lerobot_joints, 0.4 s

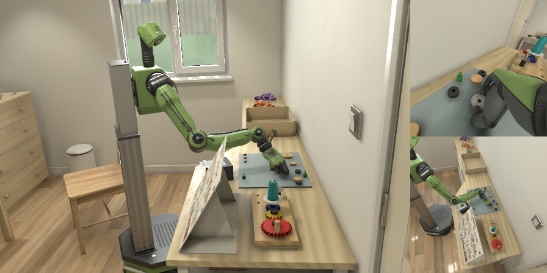R joints 18 39 75 -73 97, 542 -557 19, 41 -3 -91, -8 -100 0, 18, tips 17 23 107, 17 69 108, 6 44 68, -10 41 61. Torso joints 664. Base. Camera -238 -1873 737, 28 90 -32, 95 -31 -6
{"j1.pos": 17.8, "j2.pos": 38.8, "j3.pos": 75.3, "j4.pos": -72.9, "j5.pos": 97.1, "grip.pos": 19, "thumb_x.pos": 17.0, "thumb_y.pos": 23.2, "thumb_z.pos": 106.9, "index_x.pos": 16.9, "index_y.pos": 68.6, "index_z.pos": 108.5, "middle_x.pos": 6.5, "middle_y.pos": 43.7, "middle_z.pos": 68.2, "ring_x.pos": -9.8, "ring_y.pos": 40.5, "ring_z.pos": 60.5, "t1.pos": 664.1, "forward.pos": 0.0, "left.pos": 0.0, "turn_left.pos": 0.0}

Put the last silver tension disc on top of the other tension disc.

{"j1.pos": 18.0, "j2.pos": 39.0, "j3.pos": 76.0, "j4.pos": -74.0, "j5.pos": 97.3, "grip.pos": 3, "thumb_x.pos": 17.0, "thumb_y.pos": 27.2, "thumb_z.pos": 105.3, "index_x.pos": 17.9, "index_y.pos": 62.6, "index_z.pos": 105.5, "middle_x.pos": 6.5, "middle_y.pos": 44.7, "middle_z.pos": 64.2, "ring_x.pos": -9.8, "ring_y.pos": 41.6, "ring_z.pos": 56.8, "t1.pos": 664.1, "forward.pos": 0.0, "left.pos": 0.0, "turn_left.pos": 0.0}
